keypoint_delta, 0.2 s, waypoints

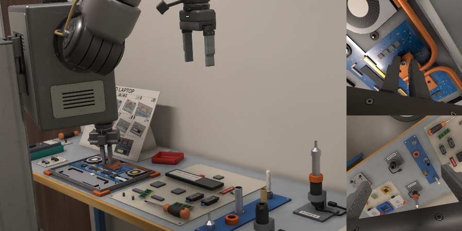R 54 165 1310, 0 100 0, -39 0 92, 110. L -298 623 1963, 0 100 0, 99 0 -15, 14. Base. Camera 1457, -1 23 97, 100 6 0

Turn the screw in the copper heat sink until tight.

R500500500 L500500500488500520510500480 B500500500
